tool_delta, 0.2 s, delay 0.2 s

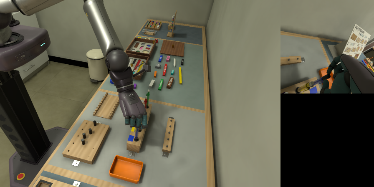R 16 509 428, 3 100 -5, 49 -6 -87, 9, tips 18 29 106, 18 61 108, 6 44 67, -10 41 60, -22 40 54. Base. Camera 649, 3 64 77, 100 -5 0

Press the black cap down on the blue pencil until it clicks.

R497501487503500500499t500501499i499501500m500499506r500500503l501498504 B500500500
